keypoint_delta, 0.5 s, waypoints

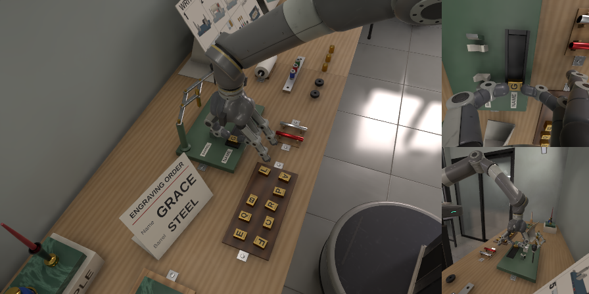R -8 709 588, 1 100 0, 92 -1 -40, 20, tips 0 -24 158, 30 106 171, 0 20 160, -30 106 170. Camera 1597, -5 78 62, 100 6 0

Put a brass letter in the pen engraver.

R499502499504501499496501503t500501500i500499500m500499500r500499500
